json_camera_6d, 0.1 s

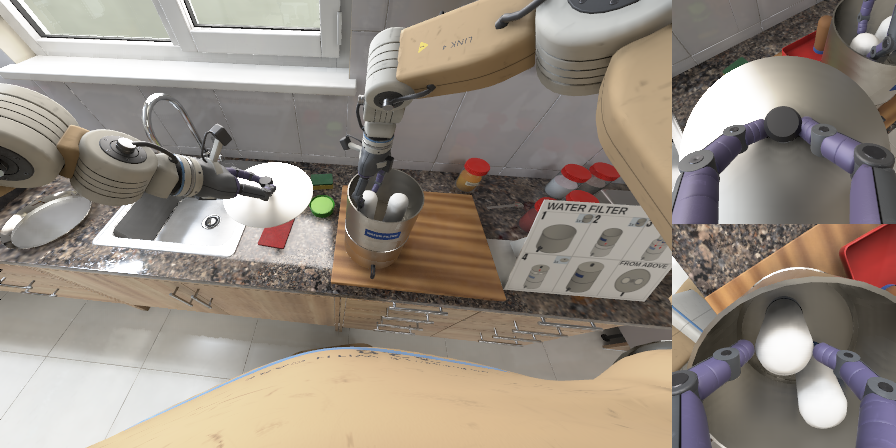R 83 -73 574, 0 58 81, 62 -64 45, 48, tips 0 -33 146, 0 32 147. L -151 -84 473, 47 -8 88, 77 52 -37, 20, tips 0 18 145, 0 -18 145. Base. Head -7 54. Camera 708, 0 -58 -82
{"right": {"position": [0.083, -0.073, 0.574], "rotation": [-0.786, -0.502, 0.360, 0.618, -0.641, 0.455], "gripper": 0.048, "thumb": [0.000, -0.033, 0.146], "index": [0.000, 0.032, 0.147]}, "left": {"position": [-0.151, -0.084, 0.473], "rotation": [0.428, -0.850, -0.307, 0.772, 0.520, -0.366], "gripper": 0.020, "thumb": [0.000, 0.018, 0.145], "index": [0.000, -0.018, 0.145]}, "base": [0.000, 0.000, 0.000], "head": [-0.120, 0.949]}

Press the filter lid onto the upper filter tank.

{"right": {"position": [0.083, -0.070, 0.577], "rotation": [-0.875, -0.394, 0.280, 0.484, -0.713, 0.508], "gripper": 0.041, "thumb": [0.000, -0.028, 0.146], "index": [0.000, 0.030, 0.147]}, "left": {"position": [-0.151, -0.084, 0.472], "rotation": [0.429, -0.850, -0.307, 0.772, 0.521, -0.365], "gripper": 0.005, "thumb": [0.000, -0.011, 0.130], "index": [0.000, 0.022, 0.121]}, "base": [0.000, 0.000, 0.000], "head": [-0.119, 0.948]}
